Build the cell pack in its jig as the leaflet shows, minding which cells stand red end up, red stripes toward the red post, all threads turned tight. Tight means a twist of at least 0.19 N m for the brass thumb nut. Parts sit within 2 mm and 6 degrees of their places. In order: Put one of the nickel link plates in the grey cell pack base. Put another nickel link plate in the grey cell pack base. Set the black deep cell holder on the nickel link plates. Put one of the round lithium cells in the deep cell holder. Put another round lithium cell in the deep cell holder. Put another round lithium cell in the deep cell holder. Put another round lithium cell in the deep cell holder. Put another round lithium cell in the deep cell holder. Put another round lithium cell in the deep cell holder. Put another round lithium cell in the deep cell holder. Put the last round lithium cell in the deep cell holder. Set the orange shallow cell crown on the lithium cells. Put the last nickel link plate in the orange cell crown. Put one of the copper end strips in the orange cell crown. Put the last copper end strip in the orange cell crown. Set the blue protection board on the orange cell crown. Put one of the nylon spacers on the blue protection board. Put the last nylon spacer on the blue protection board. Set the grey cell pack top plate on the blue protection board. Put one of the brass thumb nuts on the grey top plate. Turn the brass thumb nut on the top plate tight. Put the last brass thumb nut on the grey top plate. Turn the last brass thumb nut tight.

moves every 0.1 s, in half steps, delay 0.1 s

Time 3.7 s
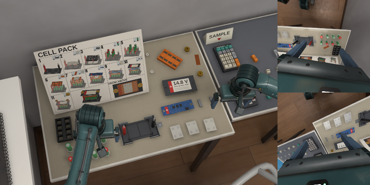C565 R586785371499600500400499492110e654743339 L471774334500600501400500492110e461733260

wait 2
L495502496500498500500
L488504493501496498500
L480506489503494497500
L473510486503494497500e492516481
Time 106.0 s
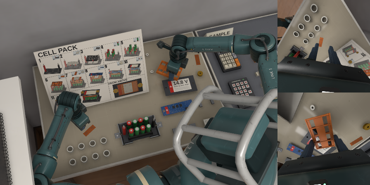C565 R543824423500600500537500593064e612742406 L447812363501600500428500569033e432751289

R473462400500472500500
R463464403498472499500
R456464405498472499500
R449464410500472500500
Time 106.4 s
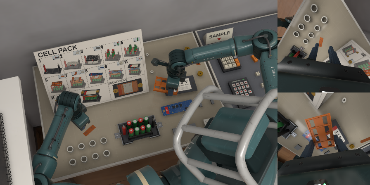C565 R536816401500600500516500599064e607739406 L447812363501600500428500569033e432751289

R441462414499472502500
R436464420499472502500e426480489
R431468420500470500500
R428478424500470500500
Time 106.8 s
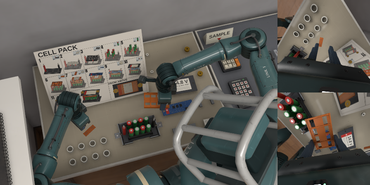C565 R524808383499600500495500600064e591735404 L447812363501600500428500569033e432751289

R431494423500472500500
R447528441500478500500
R465556461499482502500
R483556483
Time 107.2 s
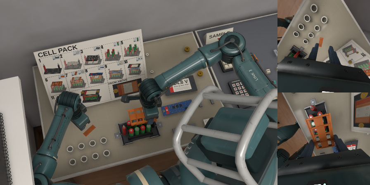C565 R511811368500600500476500597064e576739399 L447812363501600500428500569033e432751289

R495538496
R500518500
R500506500
hold
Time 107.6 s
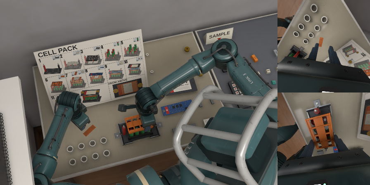C565 R510817367499600499474500596064e575742398 L447812363501600500428500569033e432751289

hold
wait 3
R502506501501500498500
R502514501
R500518500
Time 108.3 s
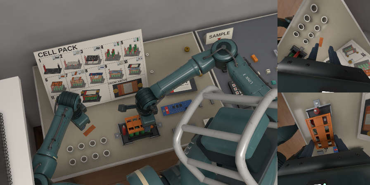C565 R510819367500600500474500597064e575743398 L447812363501600500428500569033e432751289

R500516500
R500512500
R500510500
R500506500
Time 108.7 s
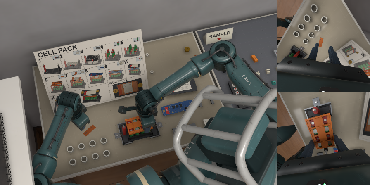C565 R510822367500600500474500597064e575744398 L447812363501600500428500569033e432751289

hold
hold
hold
R500502500500500500510
R500502500500500500508
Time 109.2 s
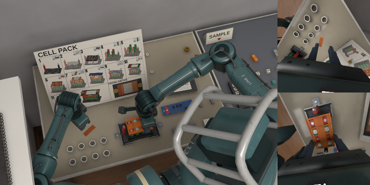C565 R510822367500600500474500597064e575744398 L447812363501600500428500569033e432751289

hold
hold
R500500500
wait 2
R500488500
R503476500
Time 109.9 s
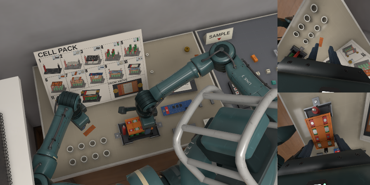C565 R510822367500600500474500597072e575744398 L447812363501600500428500569033e432751289

R517460501
R537454502
R567478503500502500500
R589508505
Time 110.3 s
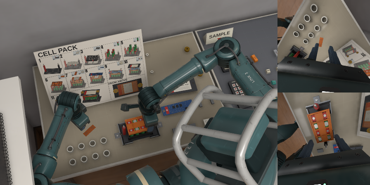C565 R515814367500600500474500597072e582739401 L447812363501600500428500569033e432751289

R600524504500502500500
R601528505498502499500e580500519
R603528504498502499500
R600526504500502500500
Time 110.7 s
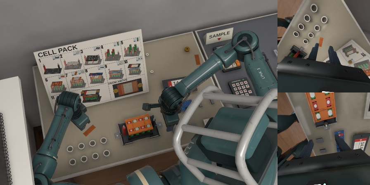C565 R537819369500600500476500597072e600739406 L447812363501600500428500569033e432752289

R600528504500504500500
R600528504
R600526504498502499500
R600526504e599504483
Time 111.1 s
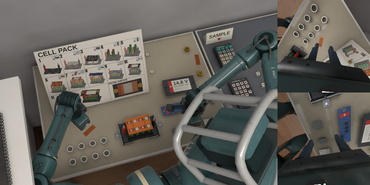C565 R559825370499600500478500597072e621742406 L447812363501600500428500569033e432751289

R593526503e592498479
R578522502500502500500e587508473
R554514503e571516473
R534508502e545512480
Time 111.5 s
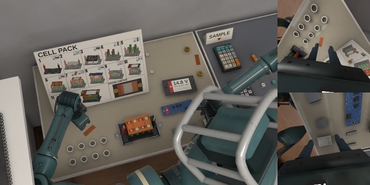C565 R577830370499600499479500598072e640743400 L447812363501600500428500569033e432751289

R517504501e519506490
Re505504497
hold
hold
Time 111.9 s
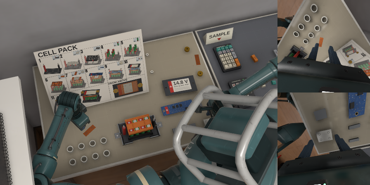C565 R580831371499600499479500598072e643744399 L447812363501600500428500569033e432751289

hold
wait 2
R497508503
R496516505500502500500
R497524503
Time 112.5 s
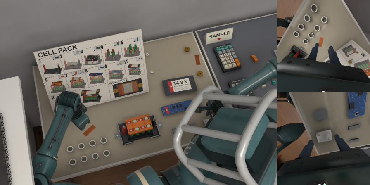C565 R580832371499600499479500598072e642745399 L447812363501600500428500569033e432751289

R499526502
R500522500
R500514500
R500508500
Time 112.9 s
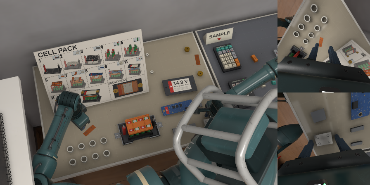C565 R579837371499600499480501598072e641748399 L447812363501600500428500569033e432751289

hold
hold
R500498500500500500476
hold
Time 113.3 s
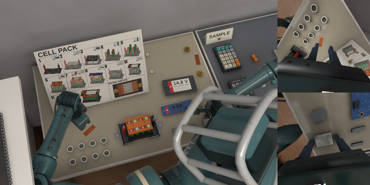C565 R579837371499600499480501598069e641748399 L447812363501600500428500569033e432751289

R500500500
hold
hold
hold
hold
R500500500500500500490
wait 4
R497490500
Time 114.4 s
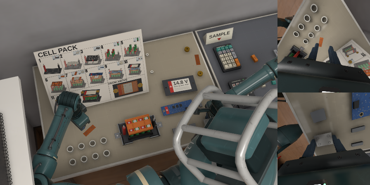C565 R579837371499600499480500598055e641748399 L447812363501600500428500569033e432751289

R493476499
R470464499
R444460496
R421460495500498500500e415486529
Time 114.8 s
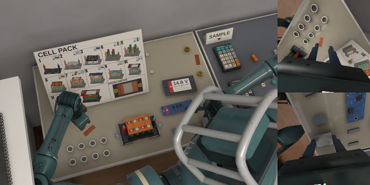C565 R573830371499600499480500598055e636746402 L447812363500600500428500569033e432751289

R409462495500496500500e400484527
R401460495
R401460492500498500500
R403460493
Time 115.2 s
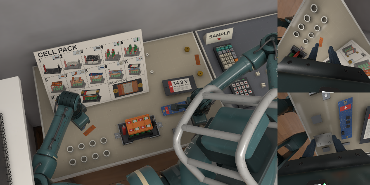C565 R553822369500600499478501597055e614743406 L447812363501600500428500569033e432751289

R401460495500498500500
R401460495
R403460493500498503500e412482488
R403460493500498503500
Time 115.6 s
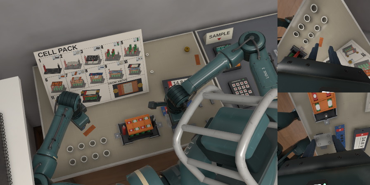C565 R532813368500600499476501597055e595740405 L447812363500600500428500569033e432751289

R403462493
R401474495500498500500
R404494494500496500500
R427528495
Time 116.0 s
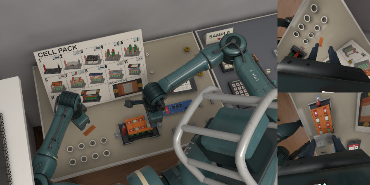C565 R511808366500600499475501597055e577739399 L447812363500600500428500569033e432751289

R456554497
R482552500
R494536501
R499518502502500501500
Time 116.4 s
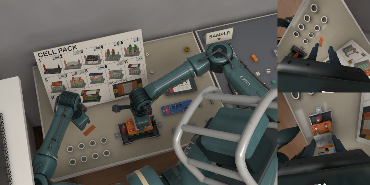C565 R504817366500600499474501597055e572744396 L447812363501600500428500569033e432751289

hold
hold
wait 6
R501502498
R501506498500498500500
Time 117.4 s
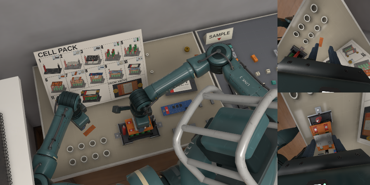C565 R504818366499600499474500597055e571745396 L447812363501600500428500569033e432751289

R501508498
R500506500
hold
hold
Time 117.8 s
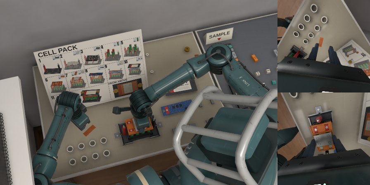C565 R505820366499600499473501596055e571746396 L447812363501600500428500569033e432751289

hold
R500500500500500500510
R500500500500500500508
hold
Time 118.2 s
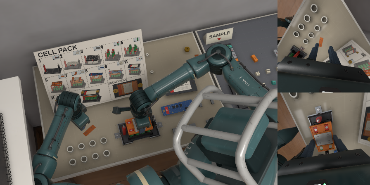C565 R505820366499600499473500596065e571746396 L447812363501600500428500569033e432751289

hold
hold
hold
R500486500 L503508503
R503470503500502500500 L507520503
